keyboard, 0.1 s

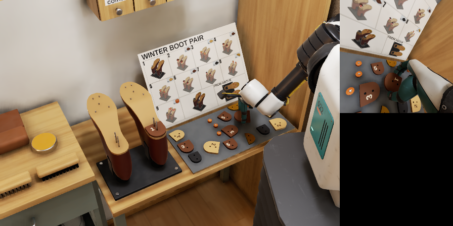R 224 1117 1186, 0 100 0, 7 0 100, 55, tips 16 12 124, 24 82 126, 6 82 126, -10 41 59, -22 41 53. Base. Camera 1912, -3 68 73, 100 4 0

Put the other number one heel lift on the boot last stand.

> a20 r11 s16 q1 x14
